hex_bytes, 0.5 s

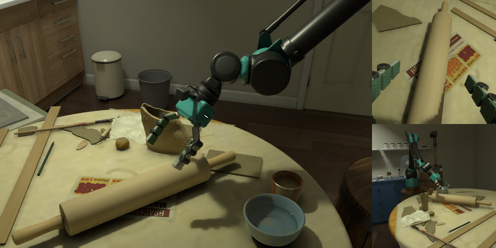R -55 490 714, -59 70 -39, -55 0 84, 116. Camera 1366, 0 49 87, 100 -1 0

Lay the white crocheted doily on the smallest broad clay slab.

7C884295D7FF7F5803000
